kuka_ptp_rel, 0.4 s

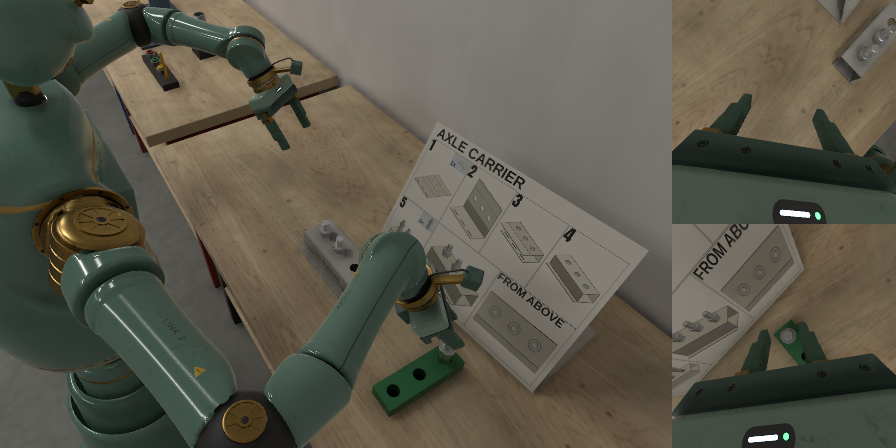R joints 75 86 -71 114 -147 84 42, 492 -501 120, 44 -28 -85, -53 -85 1, 40. L joints 102 37 -92 102 -111 71 -15, 546 72 153, 24 -41 -88, -87 -49 -1, 86. Torso joints 278. Base. Camera 116 -740 785, 39 58 -71, 82 -57 -2

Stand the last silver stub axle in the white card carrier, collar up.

R: PTP_REL {A1 -3.64, A2 -0.74, A3 -1.78, A4 -0.91, A5 -1.74, A6 -5.11, A7 4.57}
L: PTP_REL {A1 0.01, A2 0.04, A3 0.01, A4 0.07, A5 -0.02, A6 0.00, A7 0.03}
